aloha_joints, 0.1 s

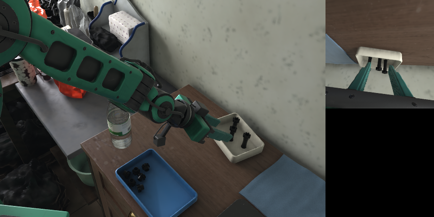R joints -61 26 -8 119 15 -10 21, 744 440 69, 64 38 -67, -51 86 1, 52. Camera 636 -154 720, -7 71 -70, 99 10 0
[-1.060, 0.456, -0.134, 2.074, 0.266, -0.177, 0.370, 0.41]

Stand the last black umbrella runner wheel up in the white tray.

[-1.076, 0.371, -0.126, 2.092, 0.288, -0.106, 0.353, 0.70]
